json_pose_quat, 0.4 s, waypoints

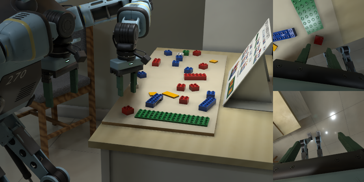R 393 -180 972, 0 0 -100, 0 -100 0, 110. L 428 154 877, 0 0 -100, -43 -90 0, 46. Base. Camera 1089 -1126 1436, -41 84 -36, 90 44 0
{"right": {"position": [0.393, -0.180, 0.972], "rotation": [0.000, -1.000, 0.000, 0.000], "gripper": 0.110}, "left": {"position": [0.428, 0.154, 0.877], "rotation": [0.001, -0.976, 0.219, -0.001], "gripper": 0.046}, "base": [0.000, 0.000, 0.000]}

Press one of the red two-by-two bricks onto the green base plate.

{"left": {"position": [0.426, 0.153, 0.843], "rotation": [0.000, -0.970, 0.242, 0.002]}}
